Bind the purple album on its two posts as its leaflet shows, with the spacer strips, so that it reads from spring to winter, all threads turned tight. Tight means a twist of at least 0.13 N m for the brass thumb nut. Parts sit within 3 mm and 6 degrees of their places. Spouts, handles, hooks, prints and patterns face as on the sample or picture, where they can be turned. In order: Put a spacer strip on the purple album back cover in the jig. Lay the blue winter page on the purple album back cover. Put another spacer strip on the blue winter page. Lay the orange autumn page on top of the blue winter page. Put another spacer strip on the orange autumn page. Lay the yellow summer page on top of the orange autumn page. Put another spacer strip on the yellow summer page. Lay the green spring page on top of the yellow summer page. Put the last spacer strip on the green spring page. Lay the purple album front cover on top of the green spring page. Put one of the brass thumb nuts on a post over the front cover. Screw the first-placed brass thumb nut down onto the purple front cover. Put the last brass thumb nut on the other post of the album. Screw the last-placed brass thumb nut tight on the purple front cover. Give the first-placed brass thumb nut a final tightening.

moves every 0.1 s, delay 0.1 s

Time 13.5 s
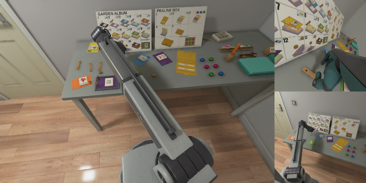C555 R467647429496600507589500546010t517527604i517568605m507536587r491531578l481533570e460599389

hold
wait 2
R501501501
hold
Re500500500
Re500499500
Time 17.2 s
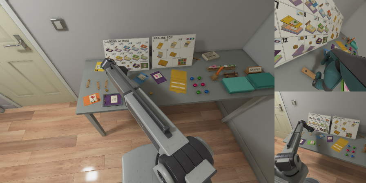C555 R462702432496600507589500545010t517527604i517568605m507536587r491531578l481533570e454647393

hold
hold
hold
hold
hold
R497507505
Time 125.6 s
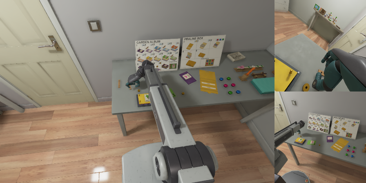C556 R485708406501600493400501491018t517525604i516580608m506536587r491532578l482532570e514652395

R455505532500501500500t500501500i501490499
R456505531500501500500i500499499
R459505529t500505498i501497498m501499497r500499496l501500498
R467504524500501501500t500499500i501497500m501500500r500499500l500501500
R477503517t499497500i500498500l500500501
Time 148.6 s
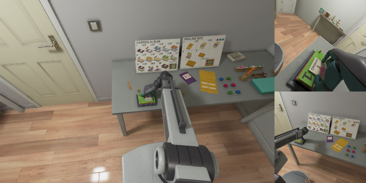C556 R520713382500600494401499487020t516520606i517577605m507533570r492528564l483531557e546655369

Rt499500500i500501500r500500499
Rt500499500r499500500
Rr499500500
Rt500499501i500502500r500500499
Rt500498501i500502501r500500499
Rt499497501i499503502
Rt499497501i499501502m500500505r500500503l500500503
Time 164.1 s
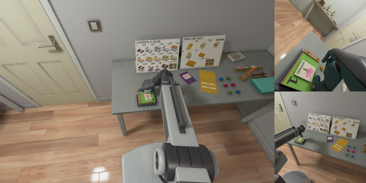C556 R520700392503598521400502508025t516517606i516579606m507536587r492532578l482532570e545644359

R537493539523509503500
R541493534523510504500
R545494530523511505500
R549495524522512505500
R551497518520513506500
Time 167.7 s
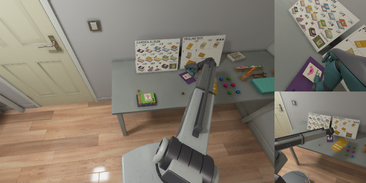C556 R612711443500600500453500588025t516517607i516579606m507536587r492532578l482532570e617655399

R499524499
R499523499
R500518499
R500511500
R500505500
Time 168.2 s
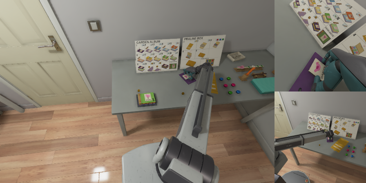C556 R612721443500600501454499589025t516517607i516579606m507536587r492532578l482532570e617664399

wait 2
R500500501t499499500
R500499501t500502500
Rt500504498
hold
Rt500501500i500499500
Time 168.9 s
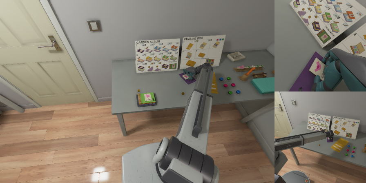C556 R612721443500600501454499589024t516519606i516580606m507536587r492532578l482532570e617664399

Rt500502500i501495499m500500498r500499498l501500499
Rt500503500i501493498m500498496r500499496l501499496
Rm500498496
Rt501506498i501494498m500498496r500499496l501499496
Rm500498496r500499496l501500496
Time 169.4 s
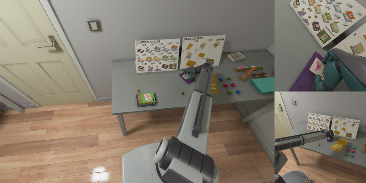C556 R612721443500600501454499589021t516519606i516577605m507534583r492531575l482532566e617664399

Rt501507498i501493498m500498496r500499496
Rm500499496r500499496l501500496
Rm500499496r500499496l501500496
Rm500499496r500499496l501500496
R499500500m500499496r500499496l500500497
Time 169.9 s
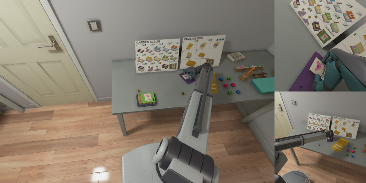C556 R612721443500600501454499589020t517520606i516578605m507532577r492529569l483531560e617664399

Rt500506498m500500497r500500496l500500498
R500498500
R500495501m500501498r500500497
R500491501
R499489500m500501498r500500497
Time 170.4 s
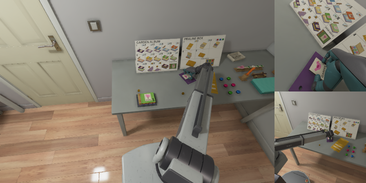C556 R612720443500600501454499589020t517520606i516578605m507532572r492529565l483531557e617662399

R500487500
R500487500
R500491501
hold
hold
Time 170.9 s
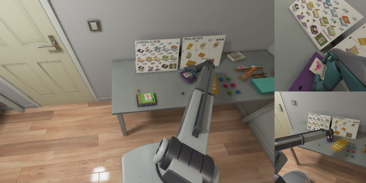C556 R612714443500600501454499589020t517520606i516578605m507533571r492529564l483531557e617658399

hold
R487498497500509500500t499508497i501490497m500500499
R472495493500518500500
R458492489500526500500
R452491487500531500500t500509497i502489497
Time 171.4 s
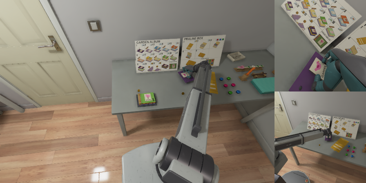C556 R602713440500600500475500597020t517520606i516578605m507533570r492529564l483531557e603656393

R449490487501533500500
R448490487501533500500
R450491488501532501500
R453492489501530501500
R463493491501525501500
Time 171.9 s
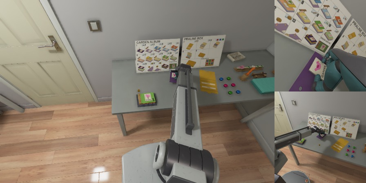C556 R575708433500600502536498593020t517520606i517578605m507533570r492529564l483531557e567652382

R475495494500518500500
R488498497500509500500
R496499500500503500500
hold
hold
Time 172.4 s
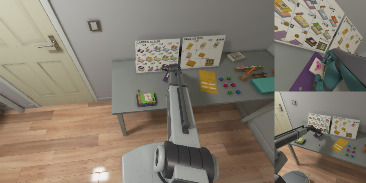C556 R570706432500600502547498588020t517520606i517578605m507533570r492529564l483531557e557651381

B499500500
B492502500
B478505500
B462508500
B450510500
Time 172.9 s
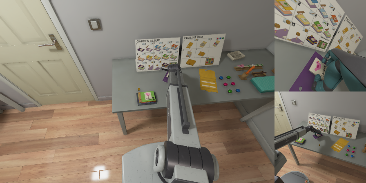C555 R571706424500600502546498589020t517520606i517578605m507533570r492529564l483531557e559649372

B445512500
B444512500
B449511499
B459508499
B473506500
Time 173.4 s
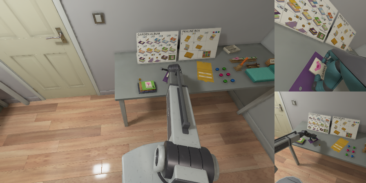C555 R569704425500600502545498589020t517520606i517578605m507533570r492529564l483531557e557649375

hold
hold
hold
hold
hold
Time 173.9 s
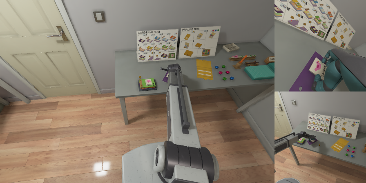C555 R572698430500600502546498589020t517520606i517578605m507533570r492529564l483531557e559642379

hold
hold
R498500500500501500500
R487499497500508500500
R474498493500517501500
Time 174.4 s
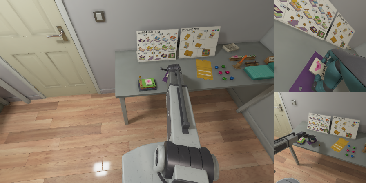C555 R570698429500600502550498587020t517520606i517578605m507533570r492529564l483531557e556642379

R461497490500525501500
R453497488500531501500
R450497487500533501500
R450497487500533501500
R451497488500532501500
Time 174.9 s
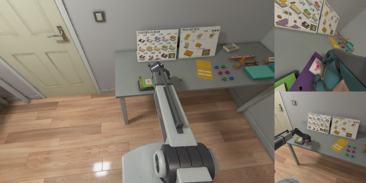C555 R547696423500600503587498550020t517520606i517578605m507533570r492529564l483531557e528641380

R454497488500530501500
R463498490499525501500
R473499493499518501500
R486500497499510501500
R495500500
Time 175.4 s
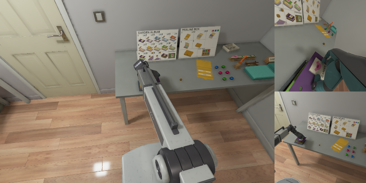C555 R530695418501600504599499514020t517520606i517578605m507533570r492529564l483531557e510640386

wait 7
R501500500
hold
hold
R501500501
hold
R500500501
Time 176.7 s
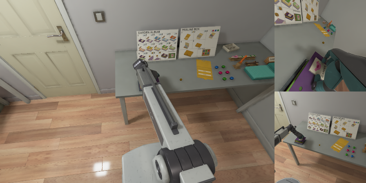C555 R530695418500600503599499513020t517520606i517578605m507533570r492529564l483531557e510640386

R495501500
R490502500500501501500
R487503500501501501500
R488504501
R491505501
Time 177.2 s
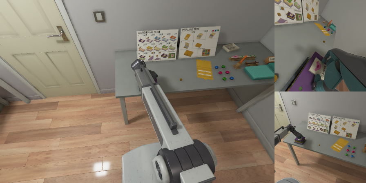C555 R525697418500600504599500512020t517520606i517578605m507533570r492529564l483531557e506641386

R494505500500501500500
R497503500
hold
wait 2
R500501500
R500502500
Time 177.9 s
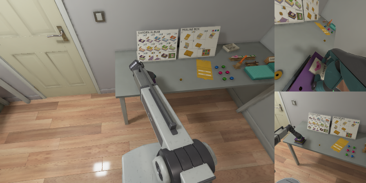C555 R523698418500600504599500512020t517520606i517578605m507533570r492529564l483531557e504642386

R501503500
R501504501
R501504501
R500504501
hold
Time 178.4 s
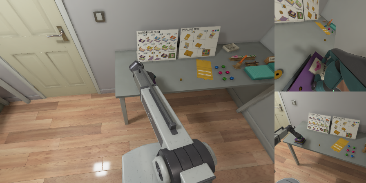C555 R524700418500600504599500512020t517520606i517578605m507533570r492529564l483531557e504644386

hold
R501500500
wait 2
R501500500
R501501500
R501501501
R501501502
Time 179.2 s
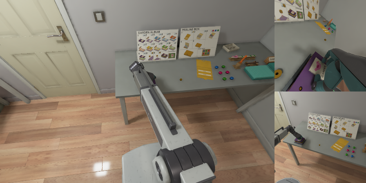C555 R524701418500600504599500512020t517520606i517578605m507533570r492529564l483531557e504644386

R500501502
R499501501
R499501499
R500501499
R501501499
